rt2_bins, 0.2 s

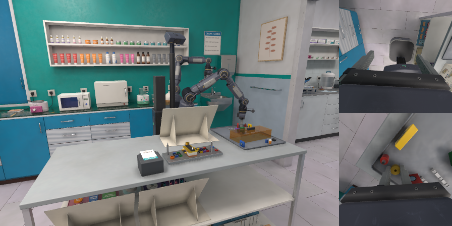R 530 -335 19, 0 0 -100, -64 -76 0, 23. L 419 152 385, 0 0 -100, 0 -100 0, 110. Base. Camera -527 -1747 537, 25 94 -23, 97 -26 -1

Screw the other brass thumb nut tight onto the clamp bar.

0 127 127 138 127 128 130 224 128 128 128 128 128 128 0 128 128 128
